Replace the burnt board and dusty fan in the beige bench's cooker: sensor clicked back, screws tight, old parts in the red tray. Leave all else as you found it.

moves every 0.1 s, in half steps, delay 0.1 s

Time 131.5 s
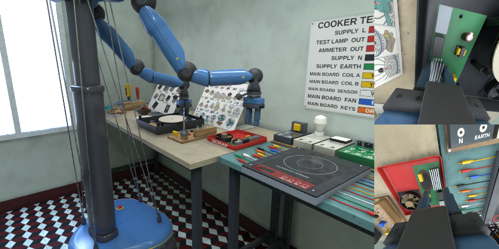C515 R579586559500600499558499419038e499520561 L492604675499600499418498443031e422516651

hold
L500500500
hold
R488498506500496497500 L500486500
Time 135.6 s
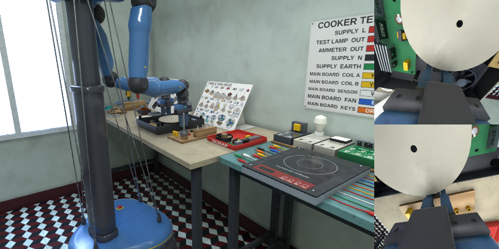C515 R492600615501600506582496557018e443532550 L464598656501600506419504442020e385532636

hold
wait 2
R500490500 L500490500
R500482500 L500482500
R500476500 L500476500
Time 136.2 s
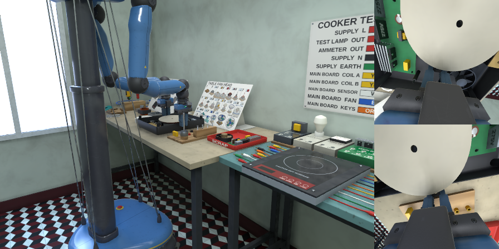C515 R492600615501600506582496557018e443532550 L464598656501600506419504442018e385532636

R499472502 L500472503
R500474514499500502500 L501474516498500499500
R503480531497500500500 L503482531497500500500
R505486548 L504488549
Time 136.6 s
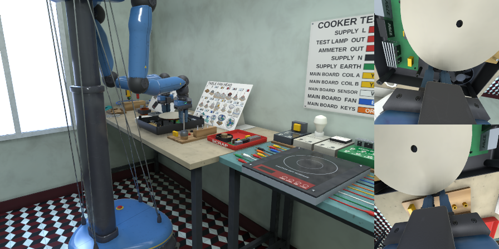C515 R492594617501600505582496557018e444532550 L464592658501600505418504442018e385532637

R506490561499500502500 L506494561
R507494563499500502500 L505498562497500500500
R505496559499500502500 L505500559
R504496547497500500500 L502502546497500500500
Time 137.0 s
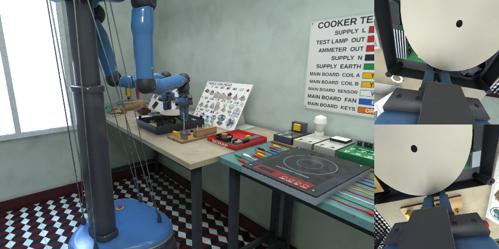C515 R494593629500600503582498557018e451533559 L465591670501600503418503442018e389531640

R503500531497500500500 L501508533497500500500
R501510516497500500500 L500518514496500502500
R500518503497500500500 L498522503
L498514499
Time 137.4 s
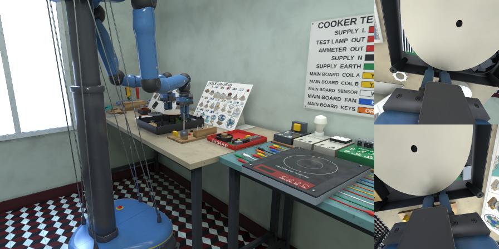C515 R494594637500600500582500557018e455533567 L466594678501600500418501442018e393530643

L498504499500500500500
R498498499
hold
hold
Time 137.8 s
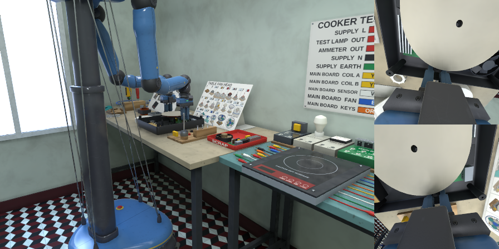C515 R494596637500600500582500557018e455533567 L465596678501600500418500442018e393530643

hold
R500502500 L500502500
R500506500 L500506500
R500510500 L498510499
